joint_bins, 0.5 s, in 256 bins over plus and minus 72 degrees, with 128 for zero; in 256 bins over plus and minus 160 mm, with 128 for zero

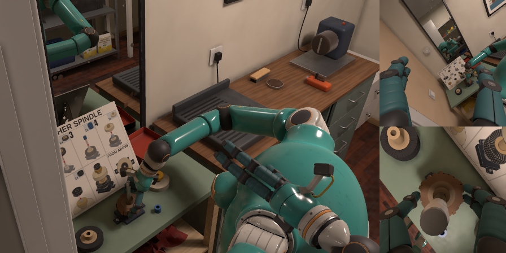R joints 68 34 -65 99 53 -73 127, 490 3 54, 33 24 -91, 63 -78 2, 82, tips 0 -53 145, 12 46 147, -12 46 146. L joints 5 97 128 131 -48 92 -69, 51 248 616, 86 -51 -1, -41 -68 -61, 126, tips 0 75 145, 12 -74 147, -12 -74 147. Torso joints 486. Base. Camera -81 789 1085, 34 -73 -59, -88 -46 6

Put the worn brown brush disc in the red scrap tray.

132 130 130 132 133 124 129 135 128 128 128 128 128 128 128 128 128 128 128 128 128 128 128 128 255 128 128 128 128 128 128 128 128 128 128 128 128 128
